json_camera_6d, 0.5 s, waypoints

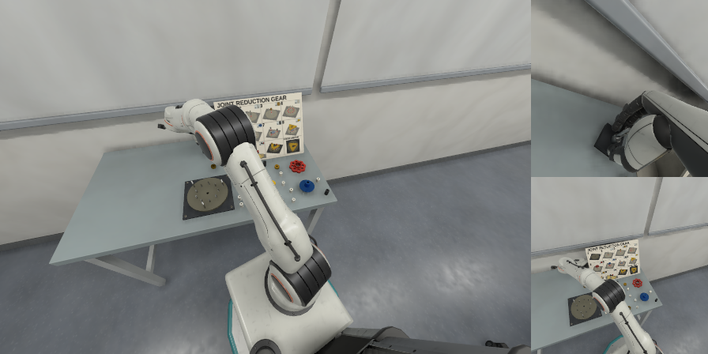R -304 -168 948, 6 60 80, 22 -79 58, 29, tips 22 41 177, 33 91 178, 9 92 178, -14 57 94, -31 56 85. Camera 664, 0 -64 -77
{"arm": {"position": [-0.304, -0.168, 0.948], "rotation": [-0.974, -0.138, 0.181, 0.219, -0.787, 0.577], "gripper": 0.029, "thumb": [0.022, 0.041, 0.177], "index": [0.033, 0.091, 0.178], "middle": [0.009, 0.092, 0.178], "ring": [-0.014, 0.057, 0.094], "little": [-0.031, 0.056, 0.085]}}

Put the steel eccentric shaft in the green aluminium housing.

{"arm": {"position": [-0.304, -0.166, 0.952], "rotation": [-0.975, -0.128, 0.180, 0.210, -0.790, 0.576], "gripper": 0.029, "thumb": [0.021, 0.041, 0.177], "index": [0.033, 0.091, 0.178], "middle": [0.009, 0.092, 0.177], "ring": [-0.013, 0.057, 0.093], "little": [-0.030, 0.056, 0.084]}}
